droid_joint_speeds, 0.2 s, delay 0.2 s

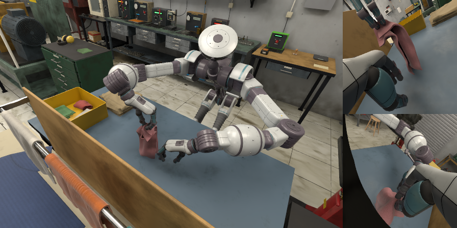R joints 130 21 -69 62 117 -96 -62, 839 -11 245, 0 0 -100, -35 94 0, 2, tips 22 48 152, 29 71 154, 5 70 153. L joints 119 51 -78 94 108 -52 -29, 825 135 87, 8 -19 -98, -42 89 -21, 40, tips 21 -28 153, 30 -88 154, 6 -88 155. Torso joints 266. Base. Camera 1312 462 825, -65 -45 -61, -60 80 5

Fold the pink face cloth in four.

[-0.09, 0.29, -0.03, 0.54, 0.06, 0.22, 0.26, 1.00, 0.000, 0.000, 0.000, 0.000, 0.000, 0.000, 0.000, 0.000, 0.000, -0.01, 0.00, 0.00, 0.00, 0.00, 0.01, -0.01, 0.67, 0.000, 0.000, 0.000, 0.000, 0.000, 0.000, 0.000, 0.000, 0.000, 0.006, 0.000, 0.000, 0.00]
